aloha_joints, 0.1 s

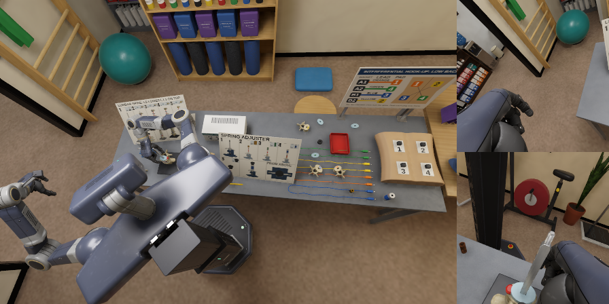R joints 17 73 -92 47 114 -100 -91, 448 -108 155, -29 -22 -93, -62 78 1, 30, tips 15 16 125, 15 78 125, 6 43 74, -10 40 66, -22 39 59. L joints 49 83 -34 100 62 -116 27, 481 291 484, 0 0 -100, -100 0 0, 45, tips 15 -5 124, 15 -88 125, 6 -43 74, -10 -40 66, -21 -39 60. Torso joints 638. Base. Camera -289 -171 1305, 37 -18 -91, -68 -72 -14
[0.859, 1.442, -0.596, 1.738, 1.078, -2.020, 0.470, 0.47, 0.015, -0.005, 0.124, 0.015, -0.088, 0.125, 0.006, -0.043, 0.074, -0.010, -0.040, 0.066, -0.021, -0.039, 0.060, 0.298, 1.265, -1.611, 0.819, 1.985, -1.751, -1.582, 0.31, 0.015, 0.016, 0.125, 0.015, 0.078, 0.125, 0.006, 0.043, 0.074, -0.010, 0.040, 0.066, -0.022, 0.039, 0.059, 0.638, 0.000, 0.000, 0.000]

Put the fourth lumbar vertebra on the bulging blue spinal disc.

[0.859, 1.444, -0.595, 1.738, 1.079, -2.021, 0.470, 0.47, 0.015, -0.005, 0.124, 0.015, -0.088, 0.125, 0.006, -0.044, 0.074, -0.010, -0.039, 0.065, -0.021, -0.039, 0.060, 0.352, 1.312, -1.596, 0.884, 2.052, -1.722, -1.464, 0.31, 0.015, 0.015, 0.125, 0.015, 0.077, 0.125, 0.006, 0.044, 0.074, -0.010, 0.040, 0.065, -0.021, 0.039, 0.060, 0.637, 0.000, 0.000, 0.000]
